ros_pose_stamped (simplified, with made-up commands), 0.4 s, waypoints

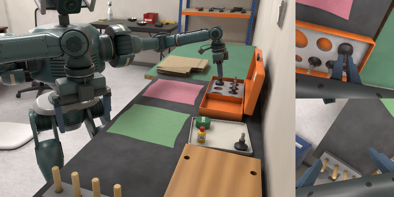R 474 -78 161, 0 0 -100, 0 100 0, 110. L 185 704 69, 15 13 -98, -64 77 0, 10. Base. Camera 1051 -230 494, -78 46 -42, 50 86 1
right_pose: {position: {x: 0.4743, y: -0.0777, z: 0.1613}, orientation: {x: 0.000, y: -1.000, z: 0.000, w: 0.000}}
right_gripper: {position: 0.1100}
left_pose: {position: {x: 0.1851, y: 0.7038, z: 0.0687}, orientation: {x: -0.336, y: 0.937, z: 0.034, w: 0.094}}
left_gripper: {position: 0.0097}
base: {forward: 0.0000, left: 0.0000, turn_left: 0.000}

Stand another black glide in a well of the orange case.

right_pose: {position: {x: 0.4742, y: -0.0777, z: 0.1614}, orientation: {x: 0.000, y: -1.000, z: 0.000, w: 0.000}}
left_pose: {position: {x: 0.1850, y: 0.7037, z: 0.0545}, orientation: {x: -0.335, y: 0.937, z: 0.034, w: 0.094}}
left_gripper: {position: 0.0076}
base: {forward: -0.0001, left: 0.0000, turn_left: 0.000}
